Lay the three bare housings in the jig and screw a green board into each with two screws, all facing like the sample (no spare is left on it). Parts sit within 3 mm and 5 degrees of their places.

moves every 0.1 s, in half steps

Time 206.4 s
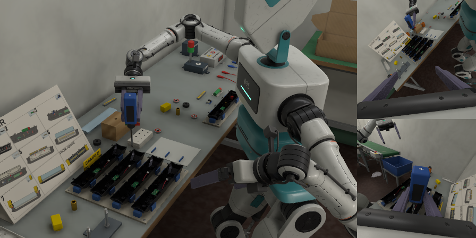C532 R462706580502545411400500498042e515658690 L527684470447566553584534542128e616691447

R500502604
R500506604500500500500
R499510604498502500500
R499514600
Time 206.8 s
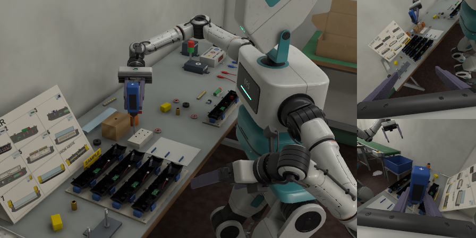C532 R463707606501545411400500499042e526662699 L527684470447566553584534542128e616691447

R500524578
R500528549500500500500e514506509
R499520522e505502503
Re502498500
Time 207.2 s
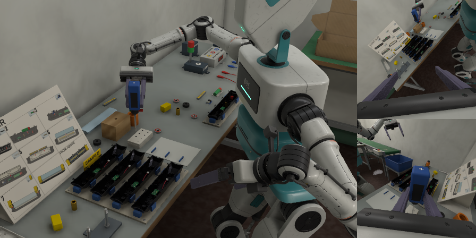C532 R463712615501545410400500499042e530664702 L527685470447566553584534542128e617691447

hold
hold
hold
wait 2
R502508500
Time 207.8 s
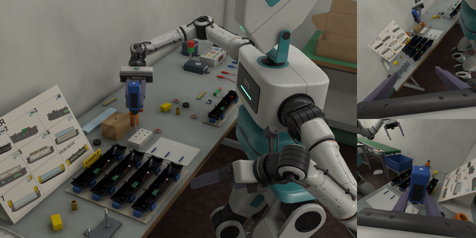C532 R463712615501545411400500499042e530663702 L527684470447566553584534542128e617691447

R504516501
R502518502
R500516502
R500512500
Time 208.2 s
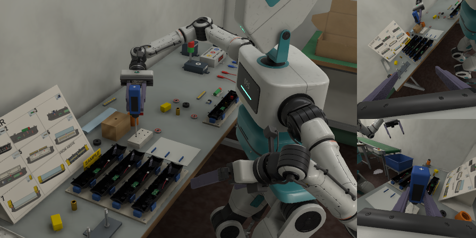C532 R463716615501545411400500499042e530665702 L527684470447566553584534542128e617691447

R502508500
R502508502
hold
R502508502500500500500
